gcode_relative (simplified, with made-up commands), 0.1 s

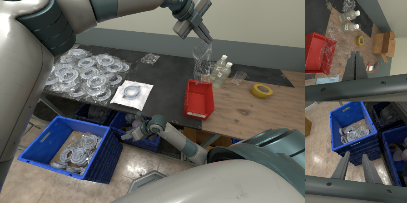R 431 23 868, 33 64 -69, 53 -73 -43, 36. L 514 -445 1316, -8 -79 -60, -6 -60 80, 2. Camera 126 -30 1505, 60 -24 -77, -37 -93 0

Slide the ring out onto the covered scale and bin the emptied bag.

T2 G91 G1 X-3.7 Y-4.1 Z-13.1 A0.3 B0.1 C-0.6 S0.0
